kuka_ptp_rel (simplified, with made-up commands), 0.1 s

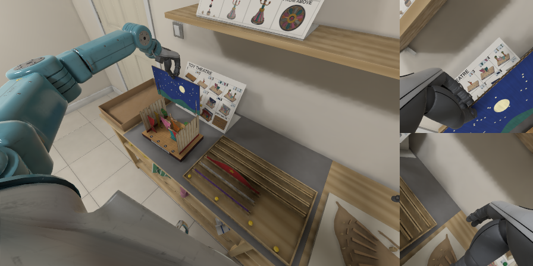R joints 10 26 14 133 31 -105 8, 395 -340 1074, 0 0 -100, 100 0 0, 96, tips 15 -12 123, 21 106 124, 4 106 125. L joints 77 57 -69 66 80 -51 -3, 619 441 1118, 10 0 -99, -98 17 -10, 0, tips 15 -39 123, 21 -53 125, 5 -53 125. Torso joints 427. Base. Head 28 49. Camera 102 37 1481, 58 31 -76, 47 -88 0

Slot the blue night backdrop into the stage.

L: PTP_REL {A1 -0.33, A2 -0.03, A3 -0.09, A4 -0.01, A5 -0.23, A6 0.27, A7 0.02}
